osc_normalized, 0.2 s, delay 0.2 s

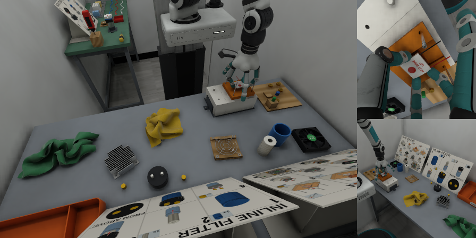R 386 165 113, 0 0 -100, -2 100 0, 41, tips 0 -28 147, 93 -30 143, 17 23 146, -17 24 147, -93 -30 142. Base. Camera 908 -185 578, -64 8 -76, 20 98 -6

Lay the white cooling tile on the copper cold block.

[0.005, 0.007, -0.026, -0.009, -0.009, -0.009, 0.66, 0.000, 0.000, 0.000, 0.000, 0.000, 0.000, 0.000, 0.000, 0.000, 0.000, 0.000, 0.000, 0.000, 0.000, 0.000, 0.000, 0.000, 0.000]
